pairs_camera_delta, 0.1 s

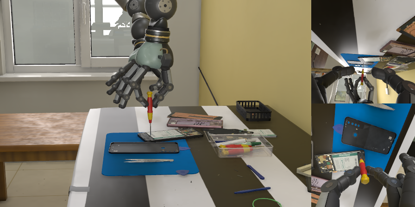R -13 -6 1128, -11 97 22, -92 -2 -38, 6, tips 0 -12 144, 23 78 145, 0 11 146, -23 78 145. L -34 -39 1350, 3 85 -53, 100 -1 5, 29, tips 0 24 129, 23 -102 129, 0 -23 131, -23 -103 129. Base. Camera 1051, 0 -97 -22

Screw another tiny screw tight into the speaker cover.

R: position x=-1 y=+0 z=-1 rotation rx=+0.1 ry=-28.3 rz=-6.4 grip=-6 thumb thumb_x=+0 thumb_y=+18 thumb_z=-8 index index_x=+0 index_y=+0 index_z=+0 middle middle_x=+0 middle_y=-29 middle_z=-16 ring ring_x=+0 ring_y=+0 ring_z=+0 | L: position x=+0 y=+0 z=+0 rotation rx=+0.1 ry=+0.0 rz=+0.0 thumb thumb_x=+0 thumb_y=+0 thumb_z=+0 index index_x=+0 index_y=+1 index_z=+1 middle middle_x=+0 middle_y=+0 middle_z=+0 ring ring_x=+0 ring_y=+0 ring_z=+0 | base forward=+0 left=+0 turn_left=+0.0
